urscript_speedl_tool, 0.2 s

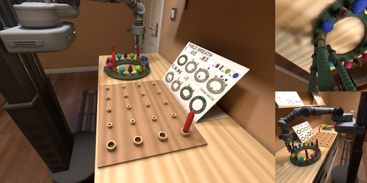R 14 337 1109, 1 100 0, 36 0 -93, 38. Base. Camera 457, 2 56 83, 100 -3 0

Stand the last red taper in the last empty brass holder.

speedl(in_tool([-0.001, 0.001, -0.013, 0.00, 0.00, 0.00]), a=5)
rq_move(178)
set_base([0.000, 0.000, 0.00])
